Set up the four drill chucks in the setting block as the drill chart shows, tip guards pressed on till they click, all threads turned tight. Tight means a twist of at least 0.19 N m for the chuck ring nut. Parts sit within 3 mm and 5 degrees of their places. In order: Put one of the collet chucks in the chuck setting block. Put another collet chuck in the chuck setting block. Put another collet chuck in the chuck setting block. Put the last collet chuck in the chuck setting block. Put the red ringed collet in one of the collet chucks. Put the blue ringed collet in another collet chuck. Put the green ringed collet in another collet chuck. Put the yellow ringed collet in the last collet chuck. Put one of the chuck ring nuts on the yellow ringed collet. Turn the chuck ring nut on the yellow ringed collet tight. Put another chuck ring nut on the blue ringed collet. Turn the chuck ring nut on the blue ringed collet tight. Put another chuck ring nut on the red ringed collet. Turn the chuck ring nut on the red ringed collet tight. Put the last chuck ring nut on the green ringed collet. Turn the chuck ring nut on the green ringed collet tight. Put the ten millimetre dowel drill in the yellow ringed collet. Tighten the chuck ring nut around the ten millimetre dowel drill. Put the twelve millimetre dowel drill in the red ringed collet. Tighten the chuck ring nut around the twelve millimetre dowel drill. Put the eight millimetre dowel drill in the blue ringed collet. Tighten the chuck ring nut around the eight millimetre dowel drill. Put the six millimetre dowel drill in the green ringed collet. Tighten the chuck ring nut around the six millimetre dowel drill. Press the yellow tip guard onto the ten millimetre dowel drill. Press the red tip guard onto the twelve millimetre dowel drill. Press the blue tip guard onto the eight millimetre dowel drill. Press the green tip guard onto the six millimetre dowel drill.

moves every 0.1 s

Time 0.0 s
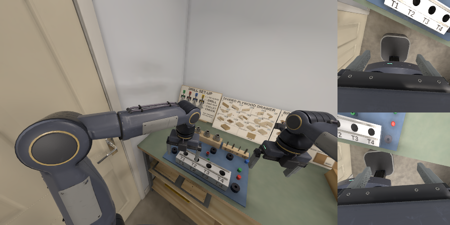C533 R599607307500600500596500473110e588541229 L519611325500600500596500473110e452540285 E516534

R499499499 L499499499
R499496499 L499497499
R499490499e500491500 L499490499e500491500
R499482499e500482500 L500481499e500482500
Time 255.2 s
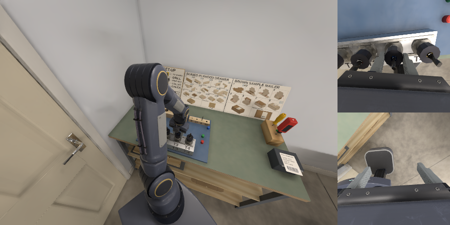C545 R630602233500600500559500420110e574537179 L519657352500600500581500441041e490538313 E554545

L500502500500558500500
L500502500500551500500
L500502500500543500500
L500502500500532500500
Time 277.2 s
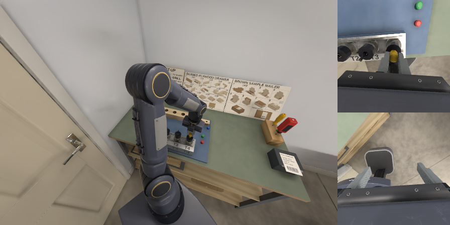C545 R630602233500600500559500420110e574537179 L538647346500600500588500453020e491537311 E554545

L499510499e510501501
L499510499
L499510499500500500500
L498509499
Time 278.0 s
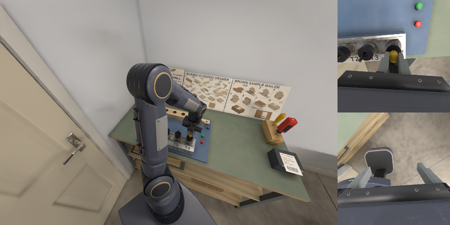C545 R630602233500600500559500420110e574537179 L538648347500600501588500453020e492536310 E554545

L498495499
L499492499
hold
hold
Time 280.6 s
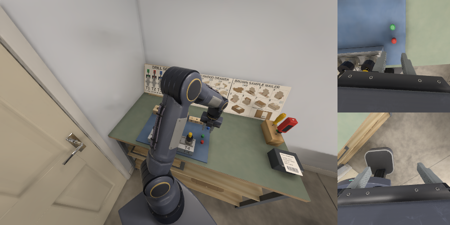C545 R629602233500600500559500420110e573536178 L564649353500600500588500453035e512542316 E554545

L500553500
L499550499
L499544499
L498535499
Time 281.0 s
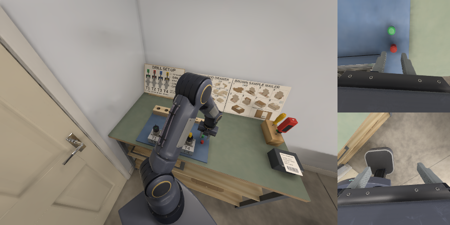C545 R629602233500600500559500420110e573536178 L564669353500600500588500453035e523549322 E554545

L499522500
L499511500
L499505499
hold
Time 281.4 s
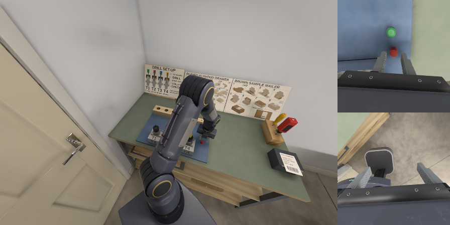C545 R629602233500600500559500420110e573536178 L564674353500600500588500453035e526552324 E554545

L499500500
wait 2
L499504499
L499509499
L499514499
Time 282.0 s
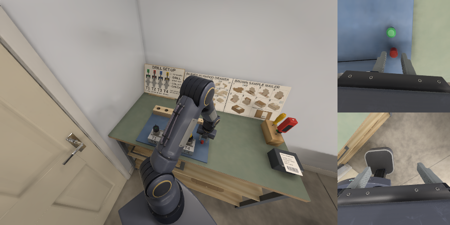C545 R629602233500600500559500420110e573536178 L564676353500600500588500453035e527553325 E554545

L499515500500500500465
L499511500
L499506499
hold
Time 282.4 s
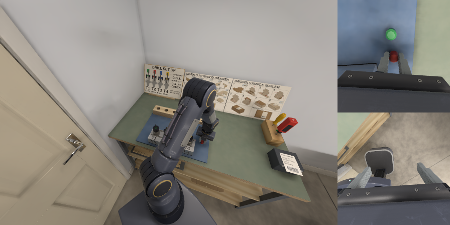C545 R629602233500600500559500420110e573537178 L564680353500600500588500453020e529556327 E554545

L499501499
hold
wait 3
L499487499
L498472499
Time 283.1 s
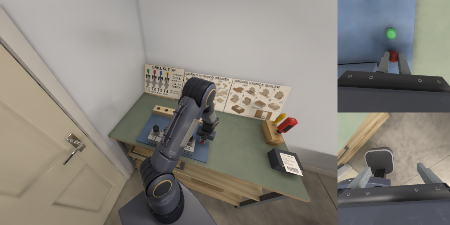C545 R629602233500600500559500420110e573537178 L564677353500600500588500453020e528555326 E554545

L494458500
L489451500
L483450501
L478451502
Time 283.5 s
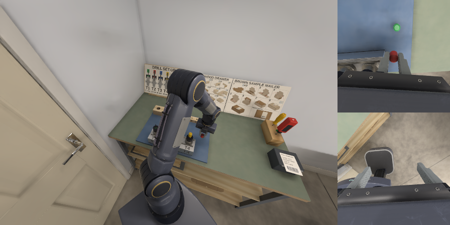C545 R629602233500600500559500420110e573536178 L559658353501600500588500453020e516545320 E554545

L470455502
L463460503
L458467503
L455473504
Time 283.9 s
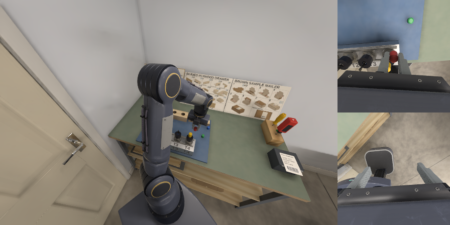C545 R630602233500600500559500420110e573537179 L544642355501600500588500453020e498538313 E554545

L451478504
L449481504
L448483504
L449485504
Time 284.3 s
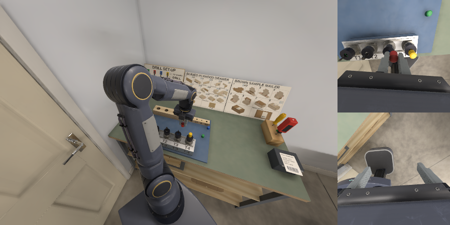C545 R630602233500600500559500420110e574537179 L523634357501600500588500453020e480536306 E554545

L448486504
L449489504
L457503503
L468518502
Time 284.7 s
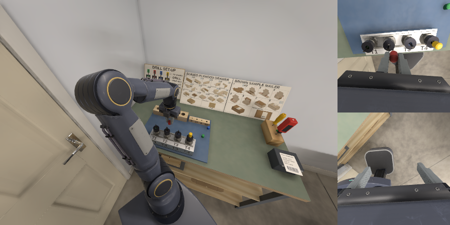C545 R630602233500600500559500420110e574537179 L505632358501600500588499453020e469537299 E554545

L483523501
L493519500
L499511500
L499505499
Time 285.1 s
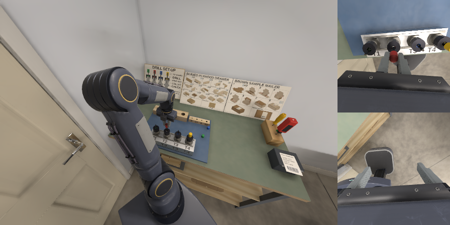C545 R630602233500600500559500420110e574537179 L501640359500600500588500453020e472536301 E554545

L499502499
hold
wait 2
L500500500
L500502500
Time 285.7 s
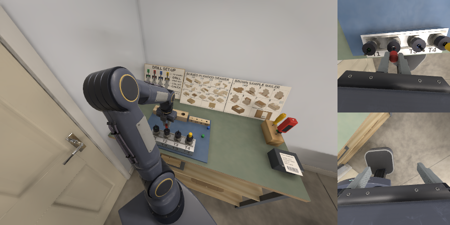C545 R630602233500600500559500420110e574537179 L501640359500600500588500453020e472536302 E554545

L500504500
L499505499
L499506499
L499508499
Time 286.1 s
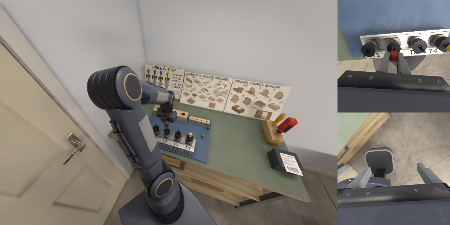C545 R630602233500600500559500420110e574537179 L501643359500600500588500453020e474536303 E554545

L500509499
L500510499
L500509499
L499508499
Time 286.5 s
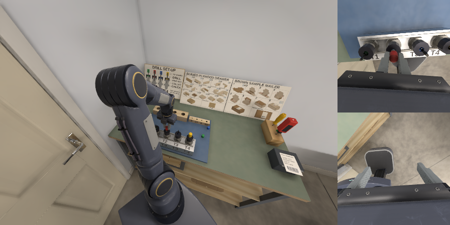C545 R630602233500600500559500420110e574537179 L501647359500600500588500453020e477536305 E554545

L499507499
L499510499
hold
hold
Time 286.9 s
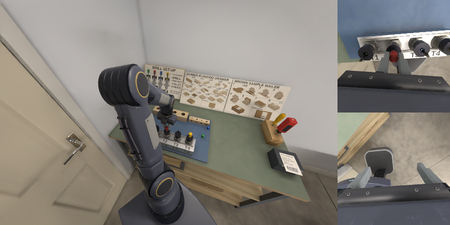C545 R630602233500600500559500420110e574537179 L501648360500600501588500453020e478536307 E554545

L499509499
hold
L499508498
L499503498
L499497498
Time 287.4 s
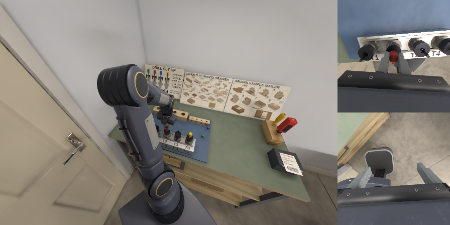C545 R630602233500600500559500420110e574536179 L501647359500600501588500453020e477536306 E554545

L499494498
L499492499
L500494499
hold
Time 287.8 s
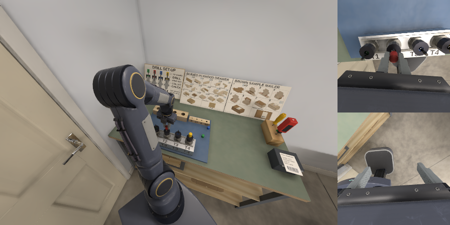C545 R630602233500600500559500420110e574537179 L501645359500600501588500453020e476536304 E554545

hold
L499503499
L499507498500500500515
L499506498
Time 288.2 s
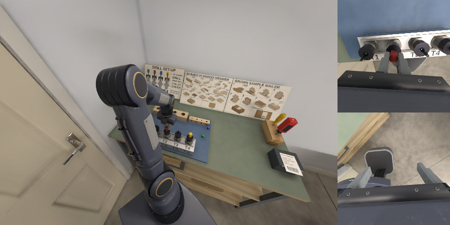C545 R630602233500600500559500420110e574537179 L501647359500600501588500453020e477536305 E554545

hold
hold
hold
hold
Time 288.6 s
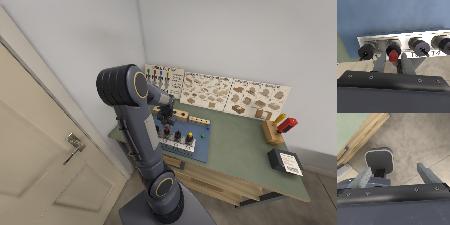C545 R630602233500600500559500420110e574537179 L501648359500600500588500453035e477536305 E554545

L500497500
L500485500
L501471500
L509460502500499500500
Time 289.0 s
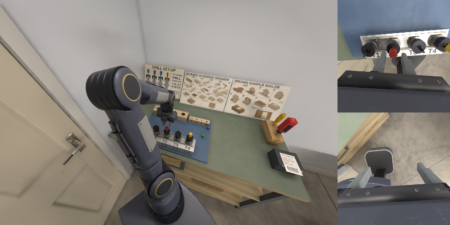C545 R630602233500600500559500420110e574537179 L501640359500600501588500453035e473536302 E554545

L519460505
L534477510500498500500
L545500514500497500500
L551514516499497500500
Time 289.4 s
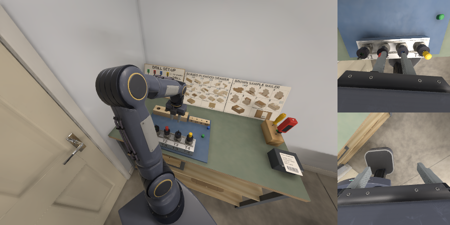C545 R630602233500600500559500420110e574537179 L517633364500600500590500456035e477536305 E554545

L550519516499497500500
L550520515500497499500e551507524
L549520514501497499500
L549520515501497499500
